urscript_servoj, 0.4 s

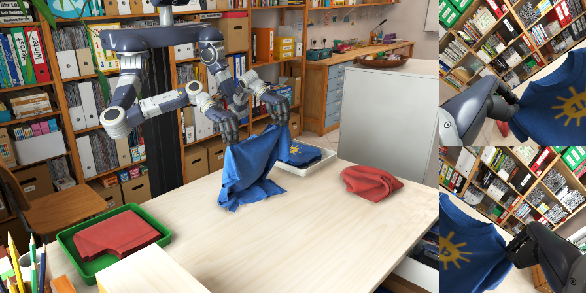R joints 43 60 -86 109 8 -73 65, 590 -128 287, 40 -1 -92, 92 -2 40, 0, tips 16 35 124, 21 48 125, 6 46 125, -12 47 122, -28 49 109. L joints 20 28 -41 108 -5 -72 25, 596 121 287, 40 -1 -92, -92 2 -40, 0, tips 15 -37 124, 22 -50 126, 5 -49 125, -12 -47 122, -27 -48 109. Torso joints 631. Base. Camera 1369 -881 717, -69 61 -38, 67 74 -5
servoj([0.7526, 1.0541, -1.4929, 1.9014, 0.1429, -1.2815, 1.1309]) # right
rq_move(255) # right
set_thumb([0.016, 0.035, 0.124]) # right
set_index([0.021, 0.048, 0.125]) # right
set_middle([0.006, 0.046, 0.125]) # right
set_ring([-0.012, 0.047, 0.122]) # right
set_little([-0.028, 0.049, 0.109]) # right
servoj([0.3561, 0.4972, -0.7201, 1.8791, -0.0839, -1.2514, 0.4400]) # left
rq_move(255) # left
set_thumb([0.015, -0.037, 0.124]) # left
set_index([0.022, -0.050, 0.126]) # left
set_middle([0.005, -0.049, 0.125]) # left
set_ring([-0.012, -0.047, 0.122]) # left
set_little([-0.027, -0.048, 0.109]) # left
set_torso([0.631])
set_base([0.000, 0.000, 0.0000])

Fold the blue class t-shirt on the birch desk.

servoj([0.7560, 1.1157, -1.4224, 1.9011, 0.1372, -1.2464, 1.1119]) # right
rq_move(254) # right
set_thumb([0.019, 0.066, 0.110]) # right
set_index([0.019, 0.030, 0.116]) # right
set_middle([0.005, 0.038, 0.120]) # right
servoj([0.2962, 0.6050, -0.6960, 1.8588, -0.1082, -1.2464, 0.4914]) # left
set_thumb([0.019, -0.068, 0.109]) # left
set_index([0.019, -0.030, 0.116]) # left
set_middle([0.005, -0.040, 0.120]) # left
set_ring([-0.012, -0.046, 0.122]) # left
set_base([0.000, 0.000, 0.0001])
